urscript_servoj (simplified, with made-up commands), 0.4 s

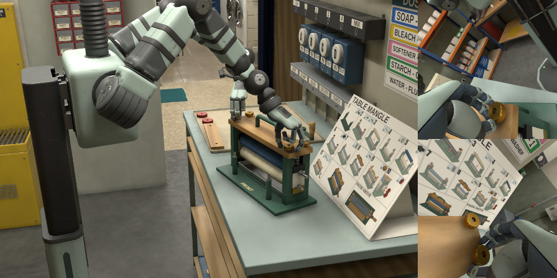R joints 141 -8 14 108 36 -12 51, 524 -215 1058, -1 0 -100, 64 -77 0, 36, tips 13 15 104, 20 64 105, 6 64 105, -8 34 55. L joints 123 11 19 80 -27 -62 -98, 491 78 1058, 1 -5 -100, 57 82 -4, 7, tips 7 -31 102, 20 -55 105, 4 -45 103, -9 -36 47. Torso joints 816. Base. Camera -104 -1349 1605, 30 88 -38, 94 -34 -3
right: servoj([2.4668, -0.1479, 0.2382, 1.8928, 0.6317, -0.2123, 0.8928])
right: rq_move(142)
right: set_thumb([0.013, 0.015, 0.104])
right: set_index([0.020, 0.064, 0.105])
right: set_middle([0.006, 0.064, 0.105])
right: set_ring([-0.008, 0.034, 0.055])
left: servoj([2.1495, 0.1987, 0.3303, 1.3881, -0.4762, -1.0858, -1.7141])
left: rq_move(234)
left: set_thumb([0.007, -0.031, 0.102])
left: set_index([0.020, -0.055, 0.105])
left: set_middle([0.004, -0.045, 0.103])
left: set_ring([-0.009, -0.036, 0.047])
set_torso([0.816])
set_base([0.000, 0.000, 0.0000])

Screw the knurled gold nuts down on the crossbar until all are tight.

right: servoj([2.4637, -0.1518, 0.2396, 1.8865, 0.6333, -0.2171, 0.8930])
right: rq_move(141)
left: servoj([2.1447, 0.2001, 0.3276, 1.3822, -0.4795, -1.1020, -1.7200])
left: rq_move(254)
left: set_thumb([0.015, -0.059, 0.089])
left: set_index([0.017, -0.033, 0.098])
left: set_middle([0.004, -0.034, 0.096])
set_base([0.000, 0.000, -0.0004])
